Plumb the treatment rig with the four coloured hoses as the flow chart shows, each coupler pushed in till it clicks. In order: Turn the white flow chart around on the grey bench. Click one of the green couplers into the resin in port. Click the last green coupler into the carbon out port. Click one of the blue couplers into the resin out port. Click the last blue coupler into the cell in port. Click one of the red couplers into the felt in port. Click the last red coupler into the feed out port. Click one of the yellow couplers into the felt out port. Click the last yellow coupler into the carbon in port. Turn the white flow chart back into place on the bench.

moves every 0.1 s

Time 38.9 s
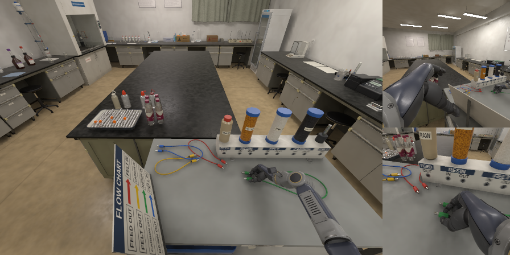C537 R573667360446584506511500599002t516535624i516559625m507544565r491541558l479540553e593619254 L385561286571561535499550414096t515512623i521394624m504394625r487393622l472396602e385608229 E500538

R500476499t501512496i501489496m500500497r499501498e507495498
R500473499500501500500m500501498
R500474500500504500500r499501499l500501499
R499479502499509500500i502488496m500501499r500502499
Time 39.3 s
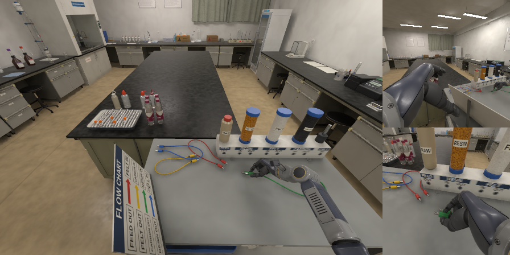C537 R573656361446584508516500599003t516534624i516560625m507545563r490542556l478541551e595618253 L385560286571561535499550414096t515512623i521394624m504394625r487393622l472396602e385608229 E500538

R499486504498515500500
R497492506498521501500
R496497507498525501500t502514495i502486495
R496499507498528501500t502517494i503484494
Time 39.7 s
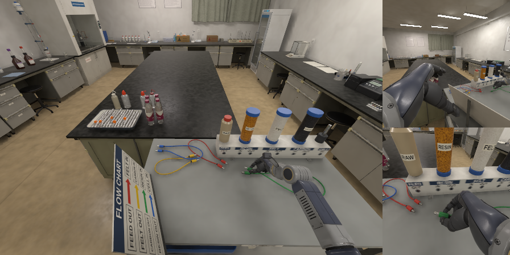C537 R572653365451584523547504588003t516534624i516560625m507545562r490543555l478541551e592621252 L385560286571561535499550414096t515512623i521394624m504394625r487393622l472396602e385608229 E500538

R496499508498529502500t503520493i504481493
R496500508498529502500t503522492i504479491e480510510
R496501508498529502500t503525490i503476489e482507514
R497500508499529502500t504527488i503473487e483504519
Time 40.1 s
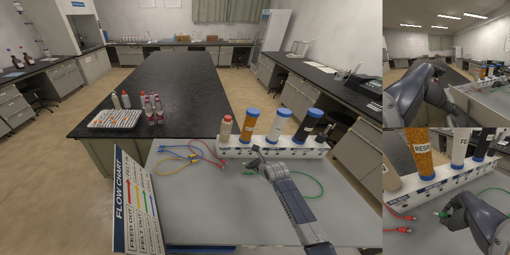C537 R570653369462583540580508559002t515535624i519559625m507545562r490543555l478541551e583625255 L385561286571561535499550414096t515512623i521394624m504394625r487393622l472396602e385608229 E500538

R497500508499529502500e486500524
R496501509499529502500e488496529
R496501509499529502500i505474488e489493532
R496502509499527502500t505524490i504477490
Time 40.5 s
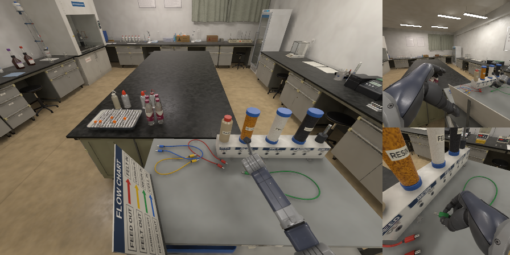C537 R569653374480583552597512519002t515535624i516559625m507545562r490543555l478541551e578624267 L385561286571561535500550414096t515512623i521394624m504394625r487393622l472396602e385608229 E500538

R497504510499523502500t505520492i504481492
R498507512500516502500t504512496i501487496
R499511513500510501500
R501513512500505501500
